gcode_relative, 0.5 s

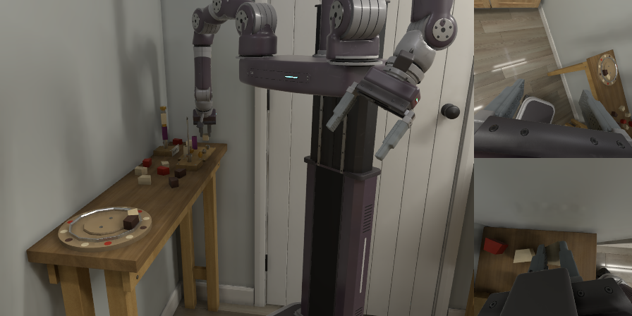R -10 -637 57, -28 -45 -85, -85 53 0, 24. L 270 372 284, 55 -20 -81, 20 -91 37, 94. Base. Camera 845 806 463, -55 -78 -30, -81 58 -1

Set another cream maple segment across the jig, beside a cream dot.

T1 G91 G1 X19.3 Y13.7 Z112.3 A-0.3 B-0.2 C10.8 S0.0
T2 G91 G1 X-0.1 Y0.4 Z-0.1
